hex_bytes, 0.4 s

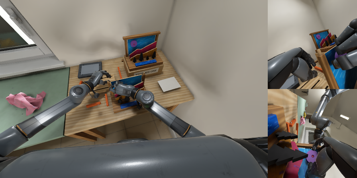R -101 510 360, -37 39 84, -90 -36 -23, 24, tips 18 19 108, 26 73 109, 6 45 64, -14 43 57. L -176 524 416, 42 78 46, -14 55 -82, 13, tips 17 -32 124, 25 -61 125, 6 -61 125, -13 -41 67. Base. Head -4 57. Camera 638, 0 84 54, 100 0 0

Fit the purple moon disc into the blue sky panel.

7D880D856800800800E8F800800800800800800800800800800800800800800800800800800DD9800800800800800800800800800800800800800800800800800
